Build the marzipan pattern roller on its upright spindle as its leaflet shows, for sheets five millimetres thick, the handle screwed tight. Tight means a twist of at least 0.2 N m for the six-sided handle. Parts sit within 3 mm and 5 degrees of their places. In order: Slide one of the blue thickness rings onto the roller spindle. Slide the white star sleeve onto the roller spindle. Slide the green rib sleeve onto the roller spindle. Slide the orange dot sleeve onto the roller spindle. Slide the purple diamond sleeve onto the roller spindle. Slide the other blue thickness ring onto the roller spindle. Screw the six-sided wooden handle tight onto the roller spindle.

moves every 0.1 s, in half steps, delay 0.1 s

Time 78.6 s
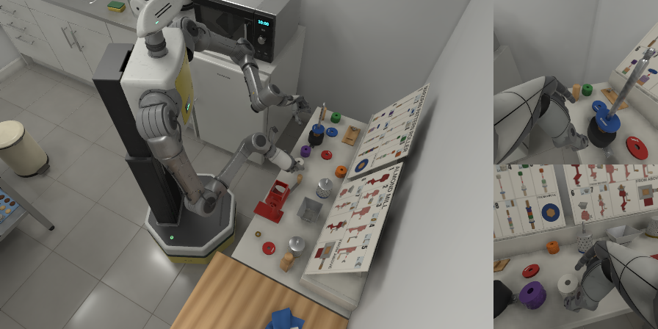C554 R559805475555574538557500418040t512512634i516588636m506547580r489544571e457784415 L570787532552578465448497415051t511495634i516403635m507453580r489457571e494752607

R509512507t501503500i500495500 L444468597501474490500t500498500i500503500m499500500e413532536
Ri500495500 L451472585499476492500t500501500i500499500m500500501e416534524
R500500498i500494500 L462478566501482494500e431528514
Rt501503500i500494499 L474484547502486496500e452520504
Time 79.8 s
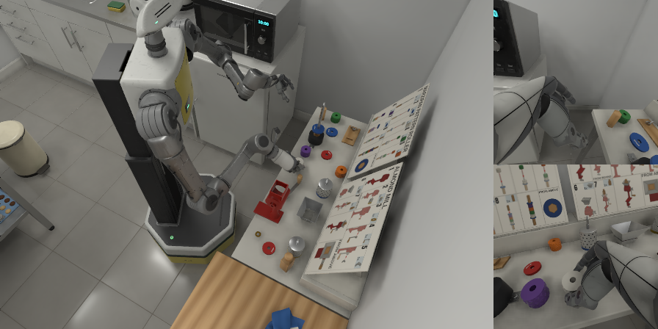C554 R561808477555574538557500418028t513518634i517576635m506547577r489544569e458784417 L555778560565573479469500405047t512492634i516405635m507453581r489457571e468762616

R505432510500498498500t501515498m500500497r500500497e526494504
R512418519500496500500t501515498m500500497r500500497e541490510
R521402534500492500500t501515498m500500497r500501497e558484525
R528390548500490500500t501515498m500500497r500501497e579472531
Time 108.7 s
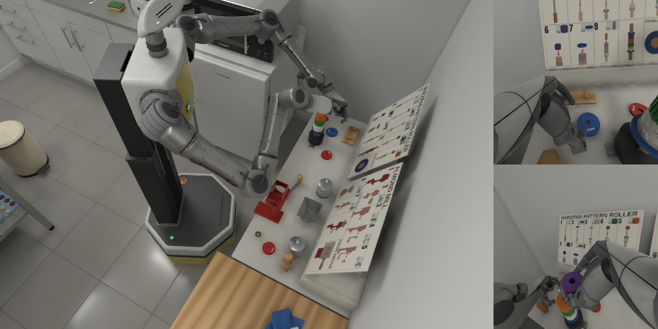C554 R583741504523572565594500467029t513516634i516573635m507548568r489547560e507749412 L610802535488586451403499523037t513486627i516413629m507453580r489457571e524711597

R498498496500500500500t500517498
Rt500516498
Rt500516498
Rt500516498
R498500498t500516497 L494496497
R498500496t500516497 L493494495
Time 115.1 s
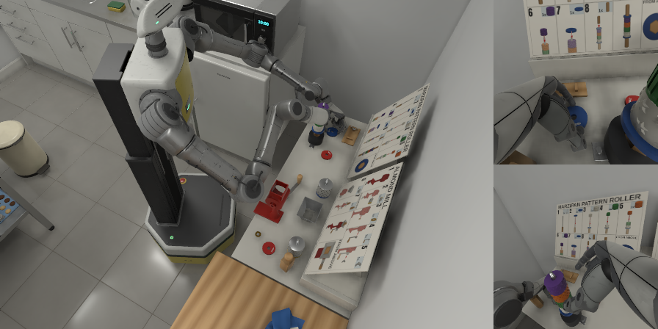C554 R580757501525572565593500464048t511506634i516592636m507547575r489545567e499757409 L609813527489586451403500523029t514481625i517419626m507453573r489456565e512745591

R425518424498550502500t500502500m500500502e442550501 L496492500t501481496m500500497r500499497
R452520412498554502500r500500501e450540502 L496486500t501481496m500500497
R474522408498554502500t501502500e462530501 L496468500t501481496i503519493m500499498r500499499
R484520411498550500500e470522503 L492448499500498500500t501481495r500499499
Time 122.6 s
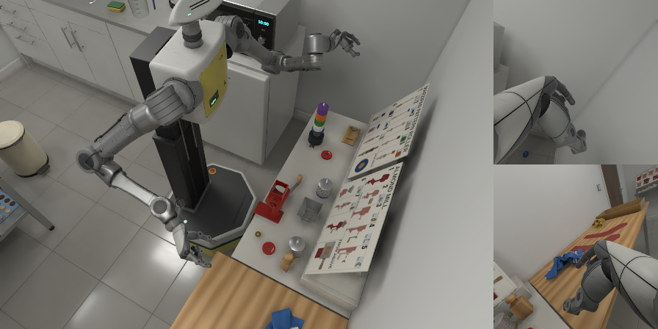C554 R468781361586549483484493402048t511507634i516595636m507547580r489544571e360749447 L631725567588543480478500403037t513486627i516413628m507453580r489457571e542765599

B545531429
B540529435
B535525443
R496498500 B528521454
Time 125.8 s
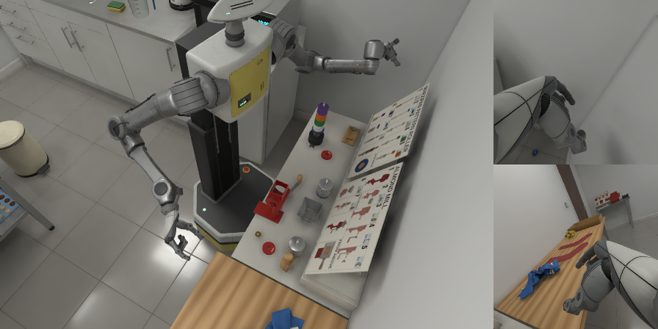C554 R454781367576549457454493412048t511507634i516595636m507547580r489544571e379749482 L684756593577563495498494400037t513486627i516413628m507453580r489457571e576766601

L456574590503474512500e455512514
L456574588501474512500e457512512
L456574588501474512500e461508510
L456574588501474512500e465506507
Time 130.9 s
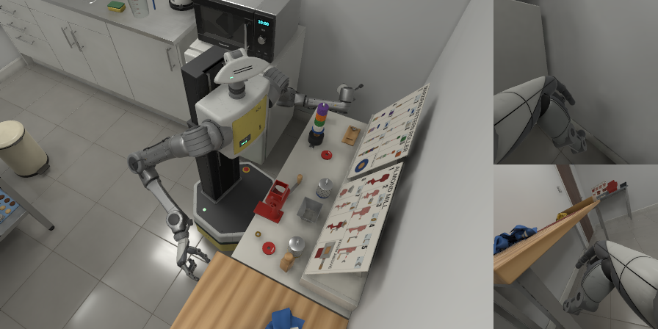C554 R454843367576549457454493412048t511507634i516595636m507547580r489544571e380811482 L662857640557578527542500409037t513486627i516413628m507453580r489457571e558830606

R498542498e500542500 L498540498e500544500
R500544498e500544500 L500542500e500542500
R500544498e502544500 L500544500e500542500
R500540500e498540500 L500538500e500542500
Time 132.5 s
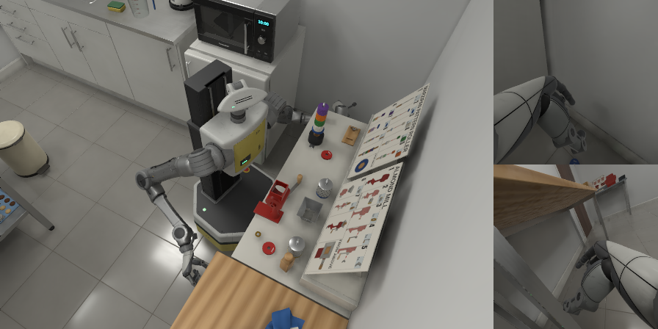C554 R454877367576549457454493412048t511507634i516595636m507547580r489544571e379846482 L662892640557577527542500409037t513486627i516413628m507453580r489457571e558866606

R500514498e500514500 L500510500e500512500
hold
L500502498
R498502500
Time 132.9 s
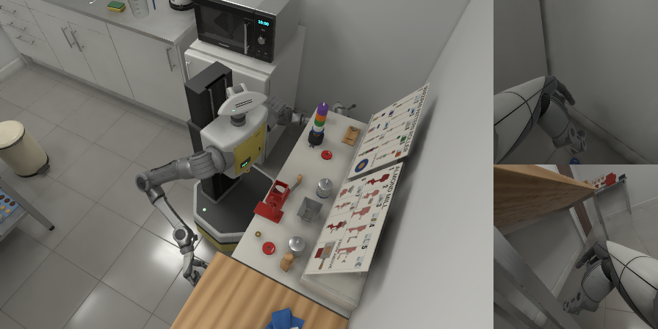C554 R454880367576549457454493412048t511507634i516595636m507547580r489544571e379849481 L662895640557578527542500409037t513486627i516413628m507453580r489457571e558869606

hold
hold
hold
R500504500 L500502500
R500510500e500510500 L500508500e500510500
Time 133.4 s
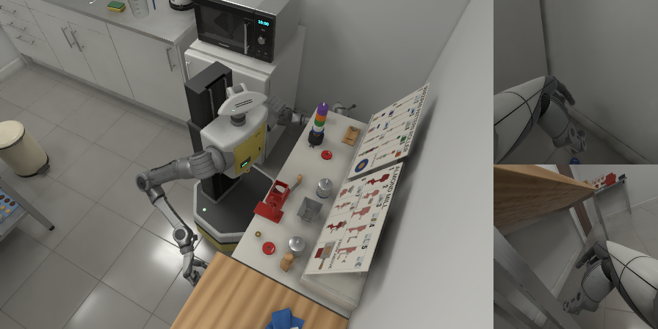C554 R454880367576549457454493412048t511507634i516595636m507547580r489544571e379849482 L662895640557578527542500409037t513486627i516413628m507453580r489457571e558869606

R500518500e498518498 L498516500e500520500
R500526498e498526498 L498524500e500528500
R500532498e500532500 L500530500e500532500
R500540500e502540502 L500538498e500538500
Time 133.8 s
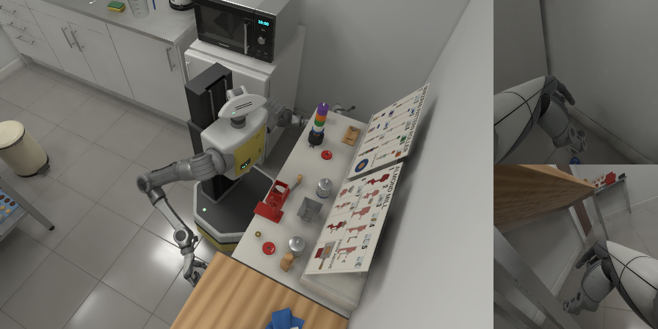C554 R454885367576549457454493412048t511507634i516595636m507547580r489544571e379852482 L662899640557578527542500409037t513486627i516413628m507453580r489457571e558873606

R500546500e502546504 L500544498e500542500
R500552500e506550503 L500550500e498546498
R500552498e506550503 L500550500e500546496
R500546500e502544502 L498546500e498544498
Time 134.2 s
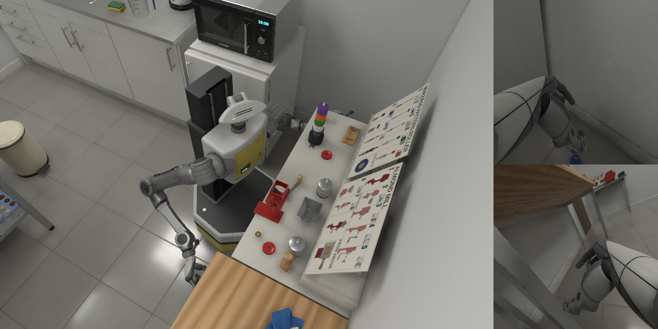C554 R454895367576549457454493412048t511507634i516595636m507547580r489544571e380862482 L662909640557578527542500409037t513486627i516413628m507453580r489457571e558881606

R498542500e498540500 L500540500e500542500
R498542500e498540500 L500540500e500542502
R500542498e500542500 L500540500e500542500
R500540500e500540498 L498538500e500542500
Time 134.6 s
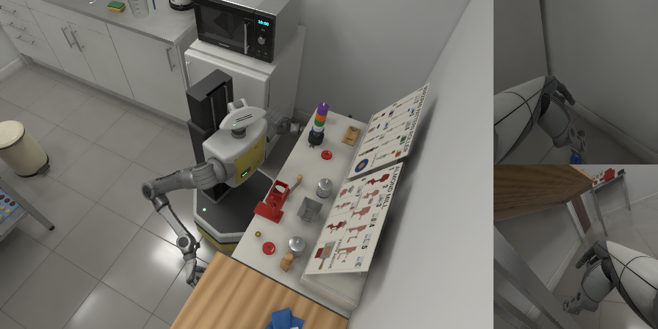C554 R454904367576549457454493412048t511507634i516595636m507547580r489544571e380871482 L662919640557578527542500409037t513486627i516413628m507453580r489457571e558891606

R500542500e500542500 L500540498e500542500
R500542500e498542500 L500540498e500542502
R500544498e500544500 L500542500e500544500
R500546500e500544500 L500544500e500544498
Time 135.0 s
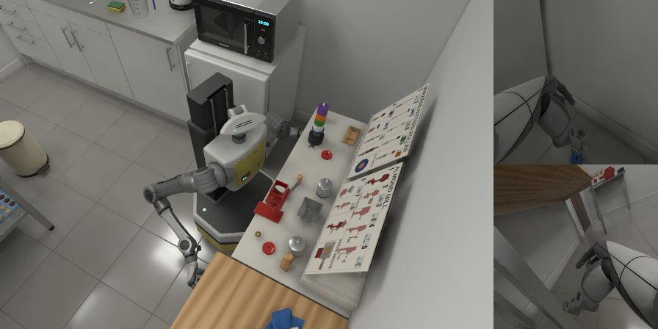C554 R454913367576549457454493412048t511507634i516595636m507547580r489544571e380880482 L662928640557577527542500409037t513486627i516413628m507453580r489457571e558899606

R500544500e500544500 L500542500e500544500
R500544500e500544500 L500542500e500544500
R498544498e500544500 L500542500e500544500
R500542500e498542498 L500540498e500542500
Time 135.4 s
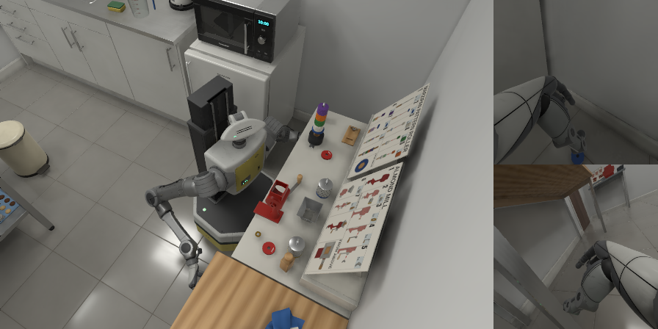C554 R454922367576549457454493412048t511507634i516595636m507547580r489544571e380890482 L662937640557578527542500409037t513486627i516413628m507453580r489457571e558909606

R500542500e500542500 L500542498e500542500
R500542500e500542500 L498542500e500542500
R500542498e500542500 L498540500e500542500
R500544500e500542500 L500540500e500542500
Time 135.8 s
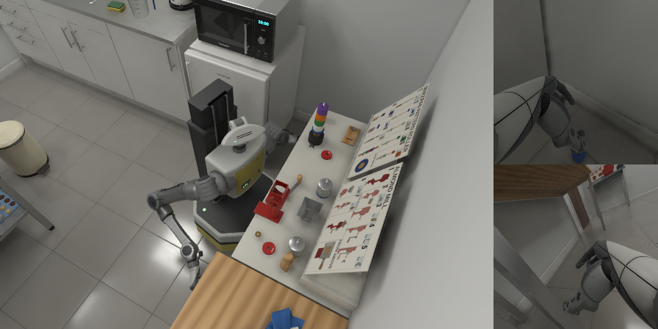C554 R454931367576549457454493412048t511507634i516595636m507547580r489544571e380899482 L662946640557578527542500409037t513486627i516413628m507453580r489457571e558918606

R500542500e500542500 L500540500e500542500
R500542500e500542500 L500540500e500542500
R498542500e500542500 L500540500e500542500
R498542500e500542500 L500540500e500542500
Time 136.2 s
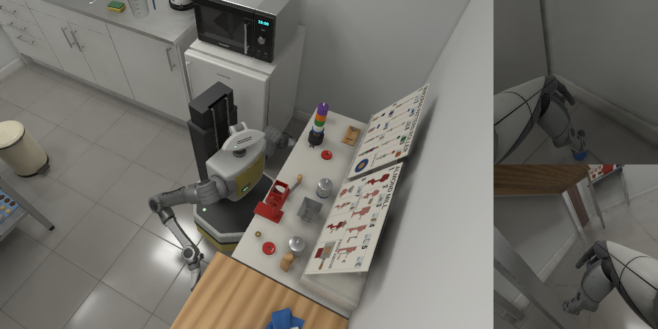C554 R454940367576549457454493412048t511507634i516595636m507547580r489544571e380907482 L662955640557578527542500409037t513486627i516413628m507453580r489457571e558927606

R500540500e498542498 L500540500e500542500
R500542500e500542498 L500540500e500544500
R500544500e500544500 L500542500e500544500
R500544498e500544500 L500542500e500544500
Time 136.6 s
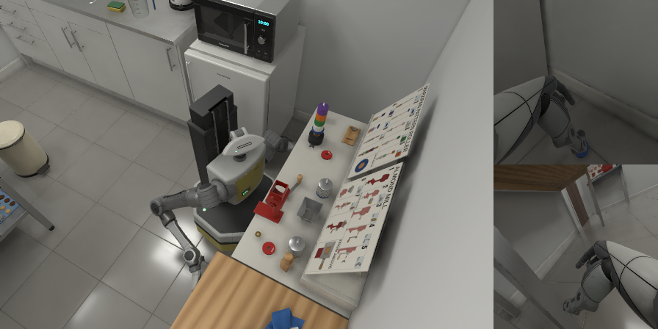C554 R454949367576549457454493412048t511507634i516595636m507547580r489544571e380916482 L662964640557578527542500409037t513486627i516413628m507453580r489457571e558936606

R500544498e500544498 L500542500e500542500
R500542500e500542500 L500540500e500542500
R500540500e498540500 L500538498e500542500
R500536500e496536496 L500534498e500542502
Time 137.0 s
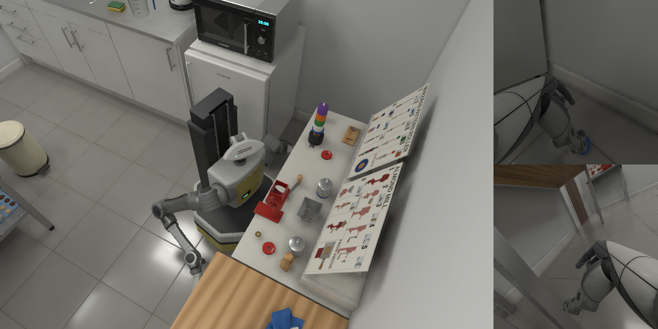C554 R454958367576549457454493412048t511507634i516595636m507547580r489544571e380926482 L662973640557578527542500409037t513486627i516413628m507453580r489457571e558945606

R500530500e491532495 L500528500e500538504
R500522500e494524497 L500520502e500528504
R500514500e498514498 L500512500e500516502
Le500506500
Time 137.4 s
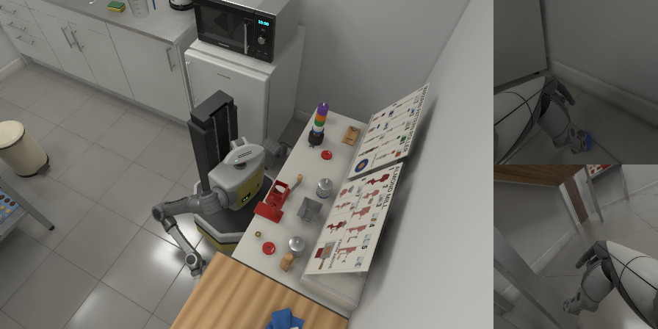C554 R454964367576549457454493412048t511507634i516595636m507547580r489544571e379932481 L662978640557578527542500409037t513486627i516413628m507453580r489457571e558953606

hold
L500500500
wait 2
L500518500
L500538498
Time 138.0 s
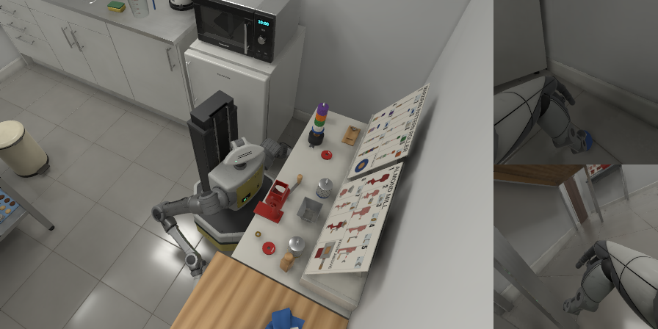C554 R454964367576549457454493412048t511507634i516595636m507547580r489544571e379933481 L662979640557577527542500409037t513486627i516413628m507453580r489457571e558953606

L500558498
L502568498
L500572500e499508486
L500568498
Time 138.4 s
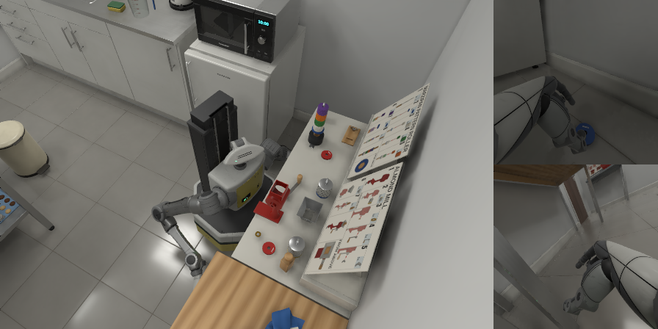C554 R454964367576549457454493412048t511507634i516595636m507547580r489544571e379933481 L662992640557578527542500409037t513486627i516413628m507453580r489457571e558956603

L500552498
L500536498
L500516500
L500506500
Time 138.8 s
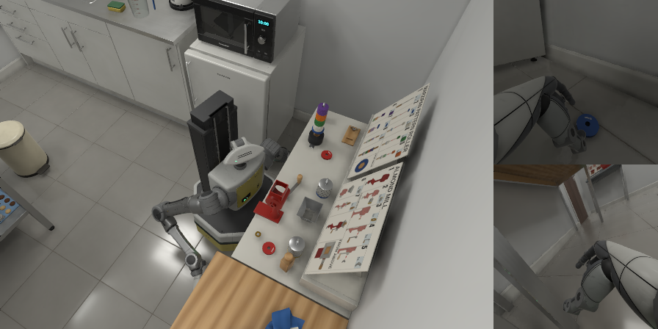C554 R454964367576549457454493412048t511507634i516595636m507547580r489544571e379933482 L662999640557577527542500409037t513486627i516413628m507453580r489457571e558957600

hold
hold
L502502502
L506508503
L513516507
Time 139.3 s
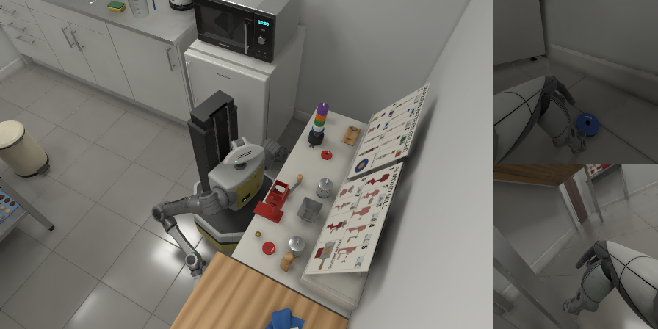C554 R454964367576549457454493412048t511507634i516595636m507547580r489544571e379933482 L663999640557578527542500409037t513486627i516413628m507453580r489457571e558957600

L517520509
L519524508
L519526508
L519526508
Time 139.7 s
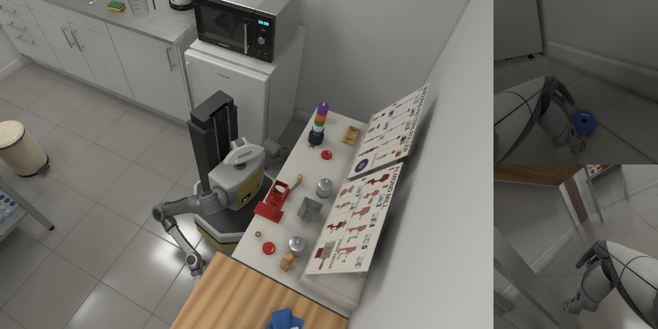C554 R454964367576549457454493412048t511507634i516595636m507547580r489544571e379933482 L666999641557578527542500409037t513486627i516413628m507453580r489457571e562957598

L519524508
L517520507
L512516505
L507508505
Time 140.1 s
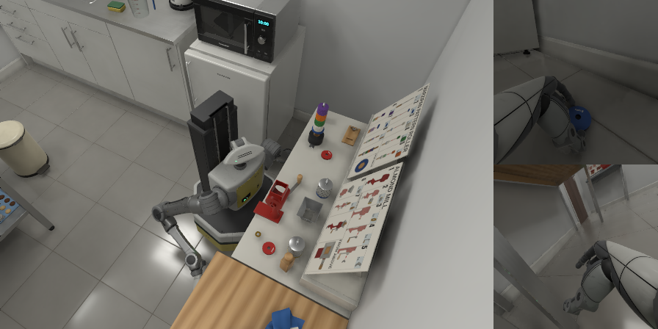C554 R454964367576549457454493412048t511507634i516595636m507547580r489544571e379933482 L670999643557578527542500409037t513486627i516413628m507453580r489457571e568956596

hold
R500500500 L500504502500500502500
Lt500499500
hold
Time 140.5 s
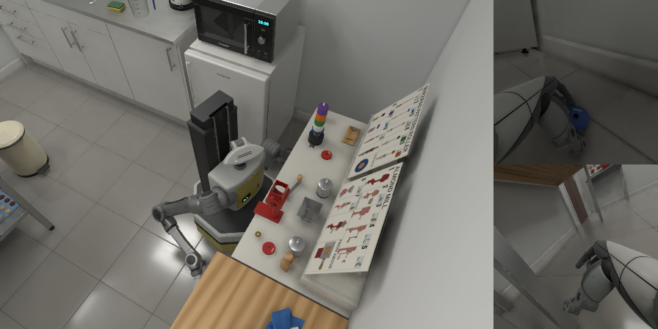C554 R454964367576549457454493412048t511507634i516595636m507547580r489544571e379933482 L671999644557578526542500409037t513486627i516413628m507453580r489457571e569956595

Lt501498499i500501498
L500504502t501495496i500505495
L502504502
L502504504i500505498
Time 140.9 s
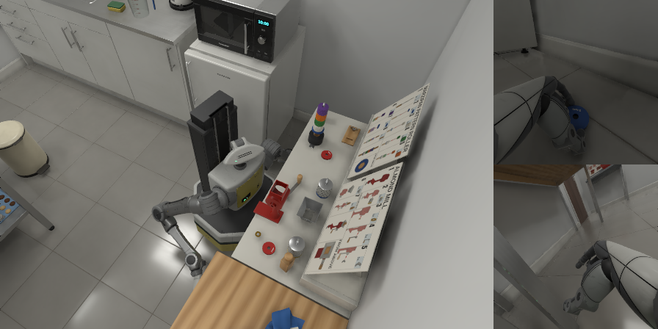C554 R454964367576549457454493412048t511507634i516595636m507547580r489544571e379933482 L671999644557578526542500409034t514484624i516416625m507453580r489457571e569956595

Lt500494502i501507500m500500499r500500499
L500500502t500485501i502515498m500500496r500500497
Lt501477498i503520495r500500497
Lt501480497m500500496r500500497
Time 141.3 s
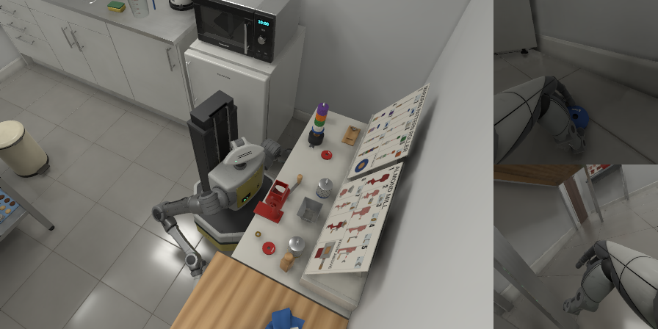C554 R454964367576549457454493412048t511507634i516595636m507547580r489544571e379933482 L671999644557578526542500409031t514483625i517419625m507453578r489457569e570956595

Lt501479495i502520493m500500497r500500497
L498502500t501480495i503520492m500500497r500500497
L498500500t501480496m500500497r500500497
L498500500t501481496m500500497r500499497
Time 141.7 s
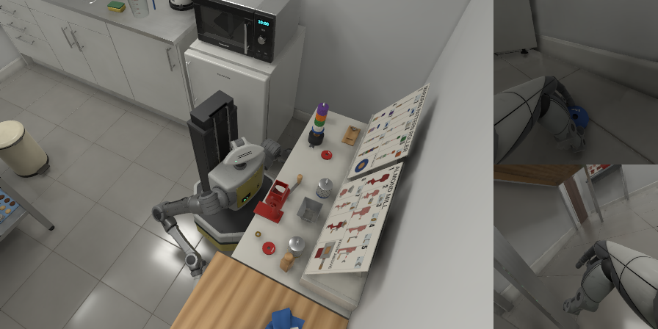C554 R454964367576549457454493412048t511507634i516595636m507547580r489544571e379933482 L671999644557578526542500409029t514481624i517419625m507453574r489457565e570956595

L498496500t501480496m500500497r500499497e499496508
L500494500t501480496m500500497r500499497
L500488500t501480496i502519493m500499497r500499498
L500474498t501479496
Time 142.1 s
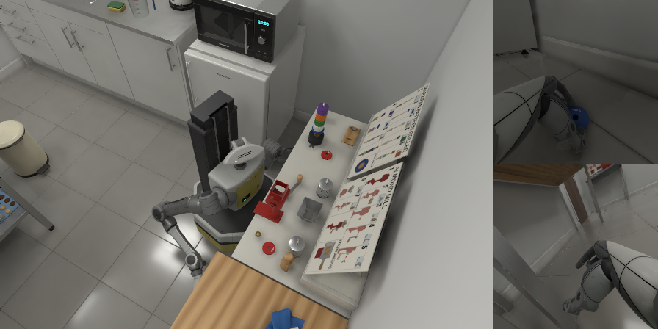C554 R454964367576549457454493412048t511507634i516595636m507547580r489544571e379933482 L671999644557578526542500409030t514482625i517420624m507453570r489455562e570955596

L498460498t501479496r500498499
L498448498t501479495i503518494m500499499
L496438498t501479495
L491420495t501479495e482492526
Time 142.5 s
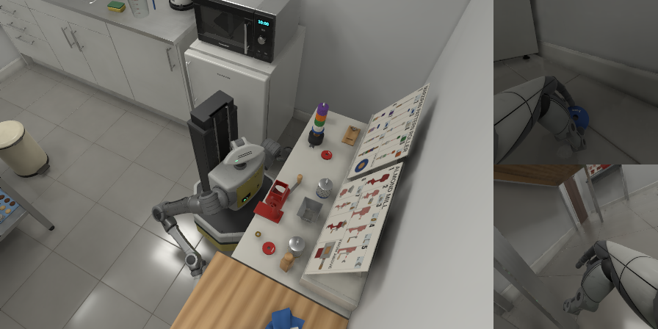C554 R454964367576549457454493412048t511507634i516595636m507547580r489544571e379933482 L671999644557578526542500409030t514482625i517420624m507451568r489453560e568955598

L485406493t501479495e479490530
L483398491t501478492i503520492e482488528
L483396493t501478492e490486525
L485398493t501478493i503520493e496484522
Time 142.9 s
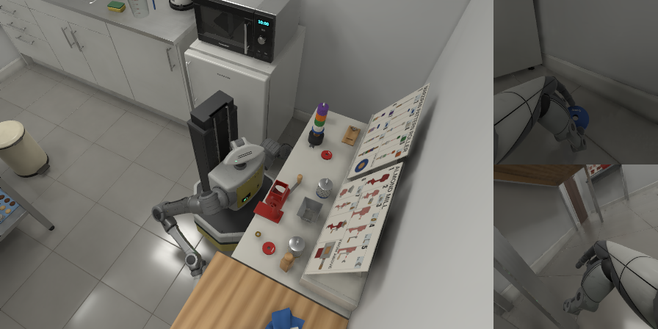C554 R454964367576549457454493412048t511507634i516595636m507547580r489544571e379933481 L668985642557578526542500409030t514482625i517420624m507451567r489453560e563953604

L485402493t501478494e500484520
L489422493t501478494e503486516
L492446497t501478494
L496472498t501478494
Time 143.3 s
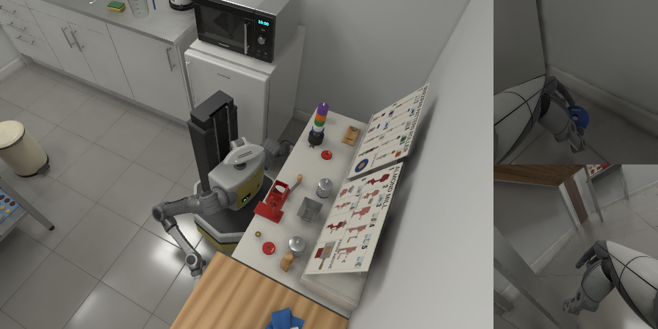C554 R454964367576549457454493412048t511507634i516595636m507547580r489544571e379933482 L665967641557578526542500409031t514482624i517420624m507451567r489453560e563950608

Lt501478494
Lt501478494
L500498500t501478494
Lt501478494
R500498500 L500494500t501478494
R500492500e500492500 L500490500t501478494e500490502
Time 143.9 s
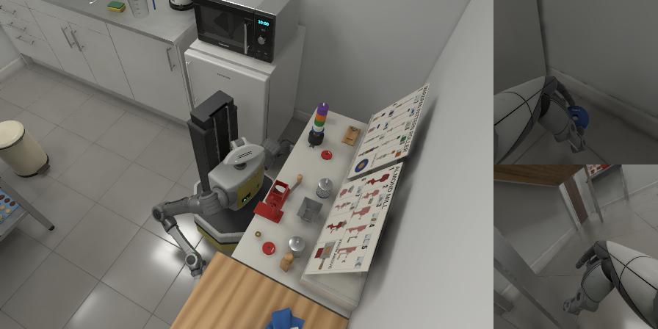C554 R454964367576549457454493412048t511507634i516595636m507547580r489544571e379933482 L664964641557578526542500409031t514482624i517420624m507451567r489453560e563949609

R500484500e500482500 L500482500t501478494e500482500
R500476500e502476500 L500476500t501478494e500474500
R500472498e502472500 L500470500t501478494e500470500
R498466498e500464500 L500462500t501478494e500464500
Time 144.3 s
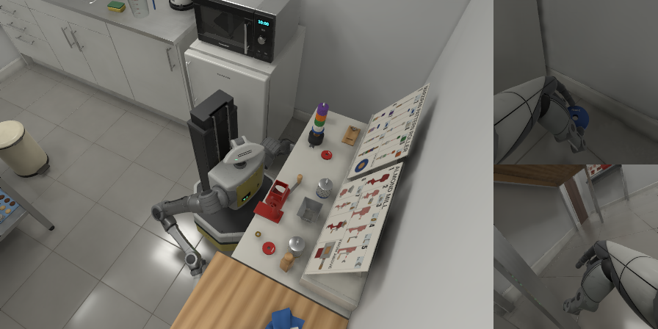C554 R454961367576549457454493412048t511507634i516595636m507547580r489544571e379930481 L665961641557578526542500409031t514482624i517420624m507451567r489453560e563946609

R498460500e500458500 L500456500t501478494e500460500
R500452500e498454500 L500452500t501478494e500456500
R500446500e496450496 L500446500t501478494e502454502
R500448500e494450497 L500446500t501478494e502456502
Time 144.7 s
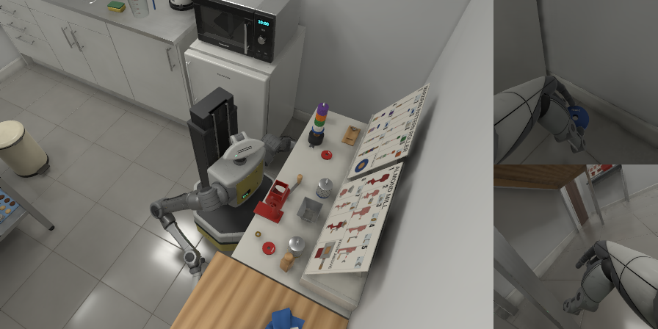C554 R454952367576549457454493412048t511507634i516595636m507547580r489544571e379921481 L665953641557578526542500409031t514482624i517420624m507451567r489453560e563938609

R500456500e498456498 L498452500t501478494e500458500
R500460500e502460502 L500456500t501478494e500458500
R500460500e502460502 L500458500t501478494e500458500
R500458500e500458500 L500458498t501478494e500458500
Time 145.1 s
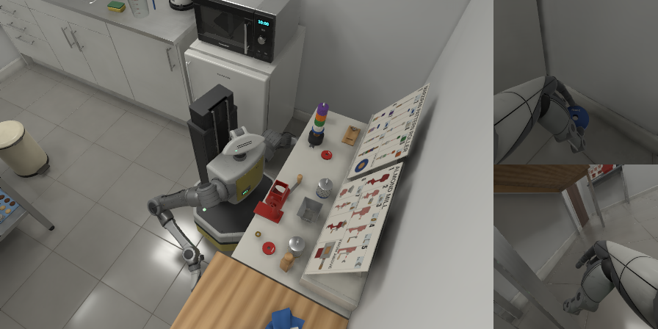C554 R454942367576549457454493412048t511507634i516595636m507547580r489544571e378911481 L665942641557578526542500409031t514482624i517420624m507451567r489453560e564929609

R500458500e500458500 L500456498t501478494e500458500
R500460500e502460500 L500456500t501478494e500458500
R500458500e500458500 L500456500t501478494e500458500
R500458500e500458500 L498456500t501478494e498458500
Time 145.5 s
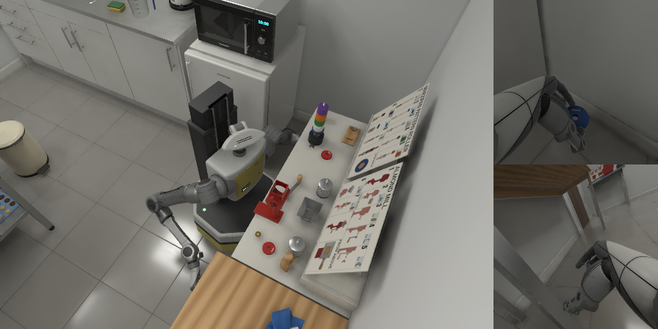C554 R454933367576549457454493412048t511507634i516595636m507547580r489544571e378903481 L665934641557578526542500409031t514482624i517420624m507451567r489453560e564920609

R498458498e500458500 L498454500t501478494e500458500
R498458498e500458500 L500456500t501478494e500458500
R500460500e500458500 L500458500t501478494e500458500
R500460500e502460502 L500458500t501478494e500458500
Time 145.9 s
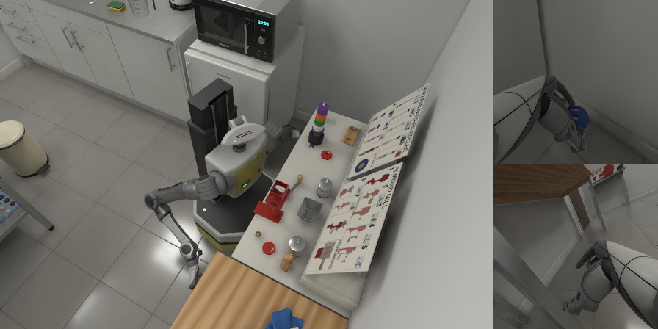C554 R454924367576549457454493412048t511507634i516595636m507547580r489544571e378893481 L664924641557578526542500409031t514482624i517420624m507451567r489453560e564911609

R500460500e502460502 L500458500t501478494e500458500
R500456500e500458500 L500454498t501478494e500458500
R500456500e498456498 L500454498t500478494e500458500
R500458498e500458500 L500456500t500478494e500458500
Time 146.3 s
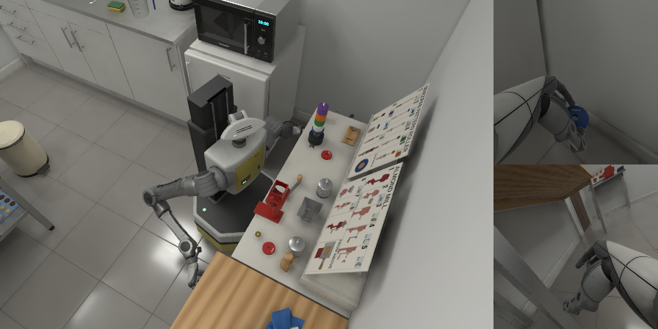C554 R454915367576549457454493412048t511507634i516595636m507547580r489544571e378885481 L665916641557578526542500409031t514482624i517420624m507451567r489453560e564902609

R500460500e502460500 L500458500t500478494e500458500
R500460500e502460502 L500458500t500478494e500458500
R498460500e500458502 L498458500t500478494e498458500
R498456498e500456500 L498454500t500478494e500458500
